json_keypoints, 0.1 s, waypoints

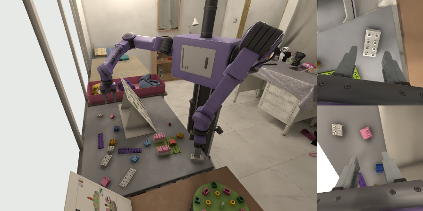R 440 -420 153, 0 0 -100, -82 58 0, 47. L 367 190 64, 0 0 -100, 86 51 0, 51. Base. Camera 904 400 667, -64 -56 -53, -65 76 0
{"right": {"points": [440.3, -419.2, 273.4, 467.9, -438.9, 153.5, 413.1, -400.3, 153.3]}, "left": {"points": [366.4, 190.3, 184.2, 397.5, 208.4, 64.3, 335.9, 172.3, 64.1]}, "base": [0.0, 0.0, 0.000]}

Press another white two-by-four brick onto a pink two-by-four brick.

{"right": {"points": [440.1, -420.0, 273.4, 467.7, -439.2, 153.5, 412.6, -401.0, 153.4]}, "left": {"points": [363.3, 194.3, 177.1, 394.2, 213.7, 57.2, 333.0, 175.5, 57.0]}, "base": [0.0, 0.0, 0.001]}
